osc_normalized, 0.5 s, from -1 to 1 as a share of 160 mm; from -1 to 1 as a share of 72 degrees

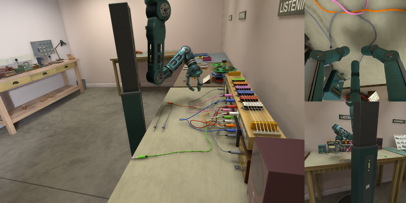R 297 44 118, 15 4 -99, -32 95 -1, 28, tips 0 -22 152, 20 11 152, -20 11 153. Base. Camera -30 -1035 505, 3 92 -38, 99 -7 -10

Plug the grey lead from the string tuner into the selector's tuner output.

[0.098, -0.130, -0.130, -0.037, 0.025, 0.115, 0.62, 0.000, 0.000, 0.000, 0.000, 0.000, 0.000, 0.000, 0.000, 0.000, 0.000, 0.000, 0.000]
